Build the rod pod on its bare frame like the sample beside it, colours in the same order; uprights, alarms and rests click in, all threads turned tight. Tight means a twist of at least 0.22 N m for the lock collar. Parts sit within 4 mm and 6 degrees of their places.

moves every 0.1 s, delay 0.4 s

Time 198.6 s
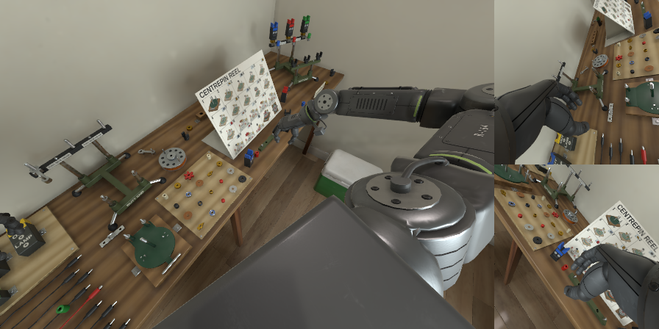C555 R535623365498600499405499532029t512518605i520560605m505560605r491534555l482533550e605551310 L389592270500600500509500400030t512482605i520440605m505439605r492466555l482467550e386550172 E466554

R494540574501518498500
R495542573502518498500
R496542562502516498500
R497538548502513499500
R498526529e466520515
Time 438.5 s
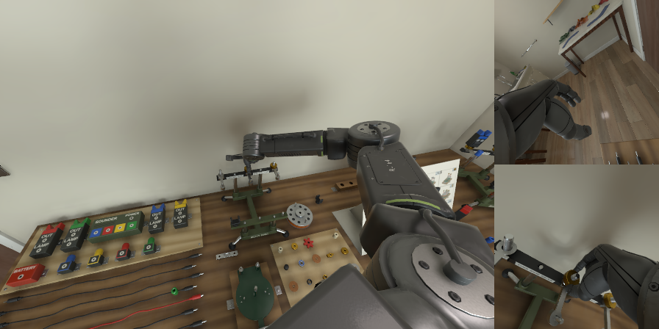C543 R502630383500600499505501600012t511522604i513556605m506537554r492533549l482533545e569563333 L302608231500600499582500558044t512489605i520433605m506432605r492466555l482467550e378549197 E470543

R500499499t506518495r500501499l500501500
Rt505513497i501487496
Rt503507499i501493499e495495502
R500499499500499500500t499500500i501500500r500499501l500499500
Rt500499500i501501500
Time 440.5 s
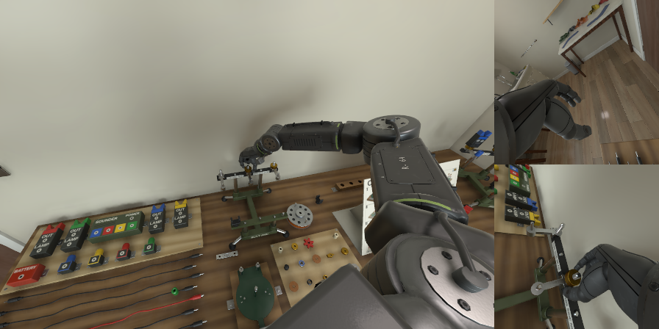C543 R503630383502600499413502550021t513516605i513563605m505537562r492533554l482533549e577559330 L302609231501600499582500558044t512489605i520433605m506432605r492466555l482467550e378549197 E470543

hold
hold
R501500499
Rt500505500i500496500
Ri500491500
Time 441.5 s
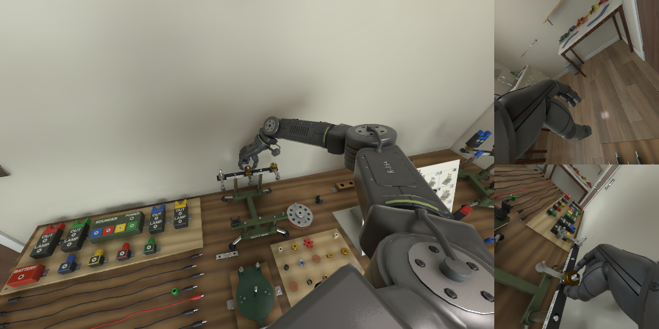C543 R502630383500600500400500495015t513520605i513559605m505537562r492533555l482533550e570565332 L302609231500600499582500558044t512489605i520433605m506432605r492466555l482467550e378549197 E470543

R501499499501552500500t502516495r500500497e516476496
R501499498501552501500t502517495i502482494m500500497l501500498
R500499498501550502500r500500498
R500499498500552502500t503517495i503483495m500500497r500500498l500500498
R500499499501556501500
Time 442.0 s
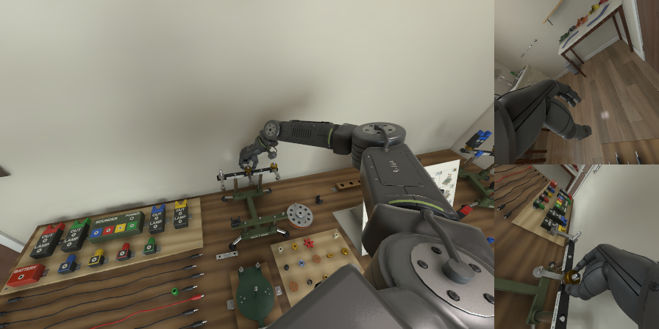C543 R503630383502600500402502521012t512522604i513557605m505537560r492533554l482533549e575562331 L302609231501600499582500558044t512489605i520433605m506432605r492466555l482467550e379549197 E470543

R501499500501560501500m500500498r500500498l500500498
R500499500502563500500t505517495m500500498r500500498e472505511
R500499500502564500500
R500499500501564500500m500500498r500501498l500501498e453500515
R500499499501555499500e452494513
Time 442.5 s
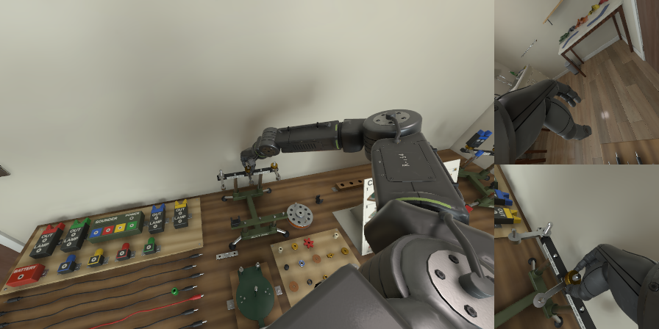C543 R502630382501600499441502581012t510522604i513557605m505537556r492533551l482533546e577556330 L302608231500600499582500558044t512489605i520433605m506432605r492466555l482467550e378549196 E470543

R501498499501536499500
R501498499500518499500
Rt505517495m500501499r499501499l500501500
hold
hold
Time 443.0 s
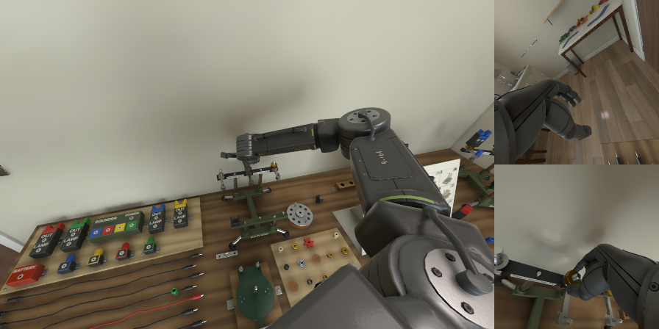C543 R502630383499600500524500597012t511522604i513556605m505537553r492534548l482534544e563557335 L302608231500600499582500558044t512489605i520433605m506432605r492466555l482467550e378549197 E470543

hold
Rr500501500
hold
R501498499
hold
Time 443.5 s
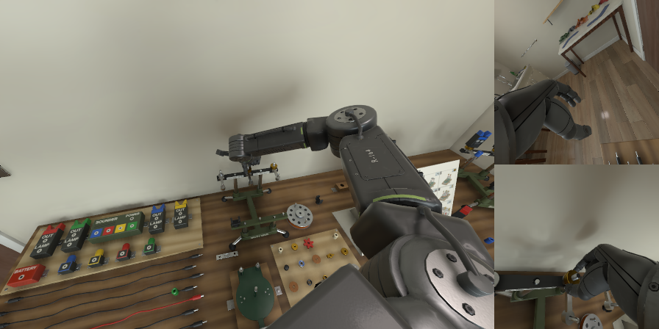C543 R502630383500600500538500592012t513522604i513556605m505538552r491535547l482535543e559556335 L302609231500600499582500558044t512489605i520433605m506432605r492466555l482467550e378549196 E470543

hold
Rt502510498i501490498
R501498499500496500500t500501500i500499500e500494501
R501498499500479500500t500499500i500501500e513492497
R501499499500459500500t500499500i500501500
R502499499500444500500t500498500i500501500
R502500499500438500500t500497500i500502500e537495488
R503500499500436501500t500497500i500503500
R502500499499436501500
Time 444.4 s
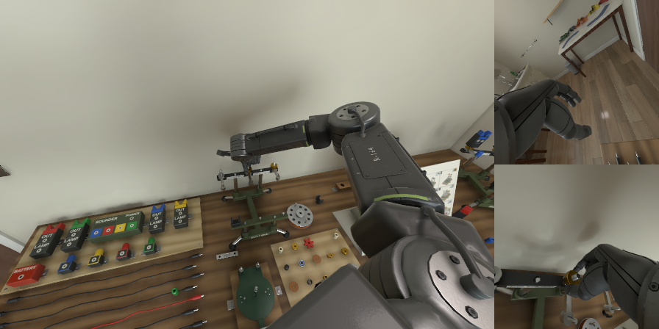C543 R502629383500600500528500596015t513521605i513558606m505538552r491536547l482535543e560555335 L302609231501600499582500558044t512489605i520433605m506432605r492466555l482467550e379549196 E470543

R502500499500441501500t500498500i500501500m500499504r500500501l500500501e517502493
R501498501501447501500t500499500
R501498501501451502500m500499506r500498505l501498503
R502498502500451502500m500500505r500500504l501498503
R501499500500446502500m500500505r500500502l500499502
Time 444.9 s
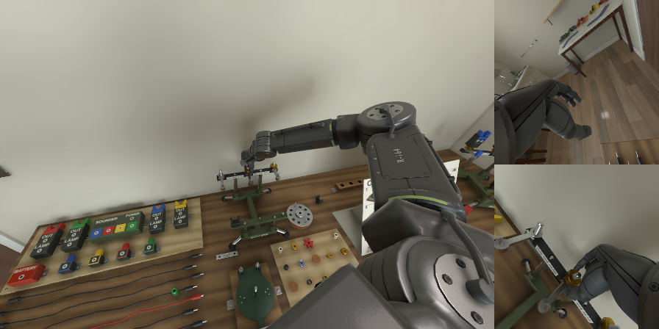C543 R502630382502600498444503583020t512517605i513562606m505538552r491536547l482535543e574553331 L302609231500600499582500558044t512489605i520433605m506432605r492466555l482467550e378549197 E470543

R500499499500444502500r500500502l500500501
R499499498500457503500l500500501
Rm500500501
R500499498r500500502l500500501
Rl500500501
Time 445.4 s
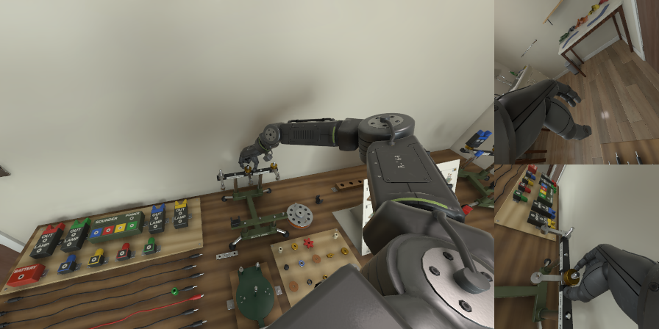C543 R503630383502600500403502525020t512517605i513562606m505537561r491535552l482533547e575558331 L302608231500600499582500558044t512489605i520433605m506432605r492466555l482467550e378549197 E470543

Rl501500501
Rr500500501l501500501
Rl500500501
Rl500500501
R501501500
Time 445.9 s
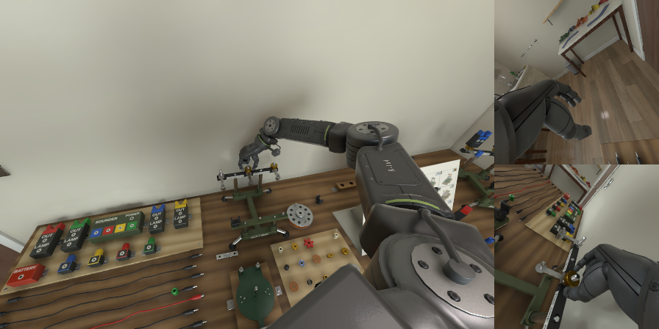C543 R502629383500600500400500496020t512517605i513562606m505537562r492534554l482533548e571563332 L302609231500600499582500558044t512489605i520433605m506432605r492466555l482467550e379549196 E470543

hold
hold
hold
Rt500503500i499496500
R502499499500501500500t500505500i499494500
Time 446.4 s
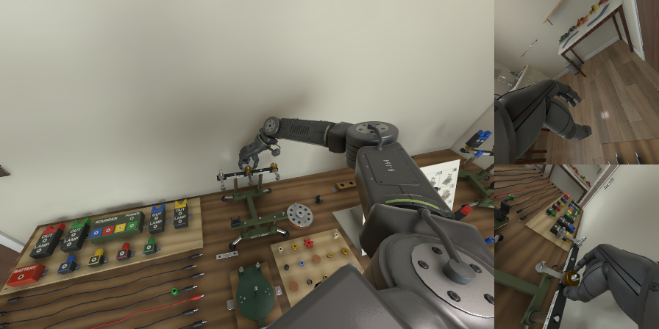C543 R502630383500600500400500496020t512517605i513562606m505537562r492534555l482533550e571563332 L302609231501600499582500558044t512489605i520433605m506432605r492466555l482467550e379549196 E470543

Rt500505500i500494500
R502499499500505500500t500505500i500494500
R501499499501521499500t500501500i500497499e511490497
R502499499501540499500t501507498i502490497
R502499499501550500500t502513496i503484495m500500497r500500498l500500498
R502499498500551501500t503518494i503480493l501500498
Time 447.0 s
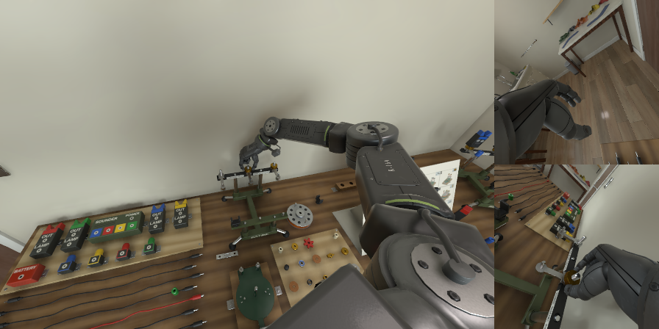C543 R502630383500600500400500497014t512521605i512558606m505537562r492534555l482533550e571563332 L302609231501600499582500558044t512489605i520433605m506432605r492466555l482467550e379549196 E470543

R501499498500548502500t503517495r500500498
R500499498500548501500m500500497r500500498l501501498
R499499498501552501500t504516495r500500498
R500498499501557500500i503481494m500500497r500500498l500500498
R500498499502562500500
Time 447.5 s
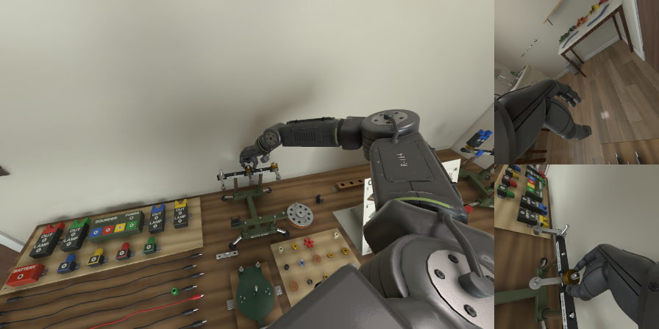C543 R503629383502600500413502550011t511522604i513557605m505537559r492534554l482533548e576556330 L302608231500600499582500558044t512489605i520433605m506432605r492466555l482467550e378549196 E470543

R500498500502564500500m500500498r500500498l500500498
R499498499502565500500e457506514
R499498499502562499500t505517495m500500498r500500498l500501498e451499514
R499498499502546499500
R500498499501526499500m500501498r500501498
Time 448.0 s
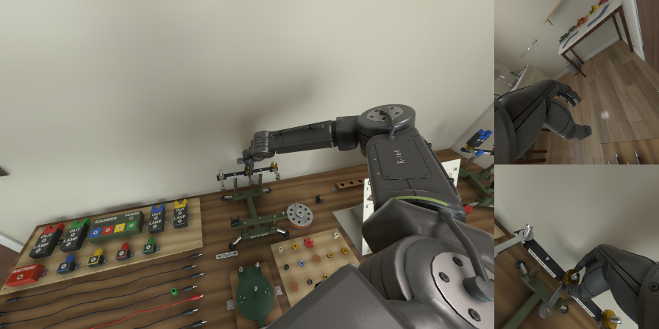C543 R503629383501600498472502596011t511522604i513556605m505537556r492534551l482533546e574554331 L302608231500600499582500558044t512489605i520433605m506432605r492466555l482467550e378549196 E470543

hold
hold
hold
hold
Rt503510498i501490498
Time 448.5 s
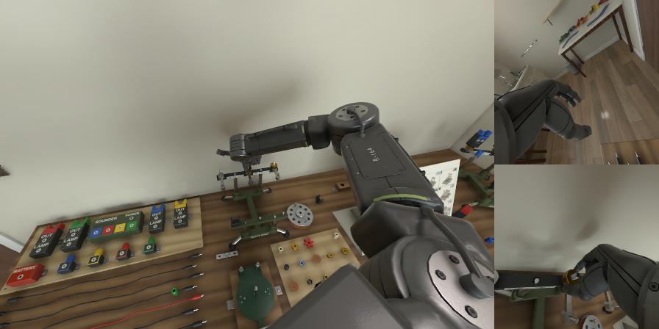C543 R503630383500600500538500593012t511522604i513556605m505537553r492535548l482534543e560555335 L302608231500600499582500558044t512489605i520433605m506432605r492466555l482467550e379549196 E470543

R500498499500496500500t500501500i500499500
R500498500500478500500t500499500i500501500
R500499500500458500500t500498500i500501500e530495493
R501499499500442500500i500501500
R502499498500435500500t500498500i500502500e538492488 Le500499503
R503500498500434500500t500497500i500503500
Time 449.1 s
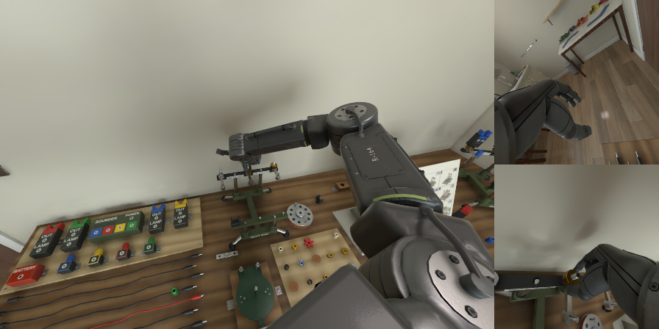C543 R503630383500600500537500593014t511521604i513558606m505538552r492535548l482534543e559555336 L302608231500600499582500558044t512489605i520433605m506432605r492466555l482467550e379549196 E470543

R503500499499435501500e523498491
R502500500500441501500
R501499501500447502500
R501498502501450502500m500500501e502520498
R501498501501450501500t501500500m500499504r500500502l500500501
